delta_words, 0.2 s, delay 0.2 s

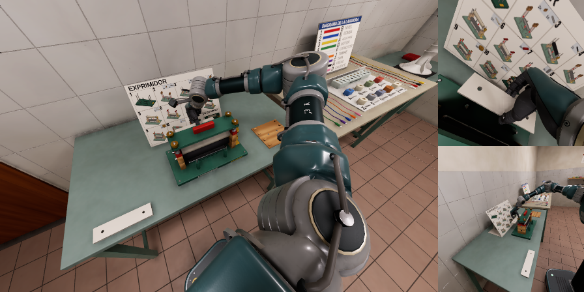R -124 494 536, 5 99 -13, -50 13 86, 46, tips 12 -8 123, 20 53 124, 4 52 123, -10 40 66, -22 39 59. Base. Head -43 52. Camera 605, 0 79 62, 100 0 0

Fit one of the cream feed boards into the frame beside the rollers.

R right 8 down 3 near 13 tipaway 0 close 15t501510502i500495499m500496498r500500500l500500500 B500500500
